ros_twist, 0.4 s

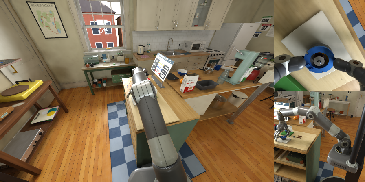R 729 70 74, 2 2 -100, 48 88 2, 48, tips 0 -37 158, 30 97 176, 0 35 159, -30 97 176. Base. Camera 3 148 683, 80 -8 -59, -10 -99 0

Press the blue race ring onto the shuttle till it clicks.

twist: {linear: {x: 0.002, y: 0.000, z: 0.023}, angular: {x: 0.00, y: 0.00, z: 0.00}}
gripper: {position: 0.033}
thumb: {thumb_x: 0.000, thumb_y: -0.005, thumb_z: 0.001}
index: {index_x: 0.000, index_y: 0.019, index_z: -0.012}
middle: {middle_x: 0.000, middle_y: 0.002, middle_z: -0.002}
ring: {ring_x: 0.000, ring_y: 0.018, ring_z: -0.012}
cmd_vel: {linear: {x: 0.000, y: 0.000}, angular: {z: 0.000}}
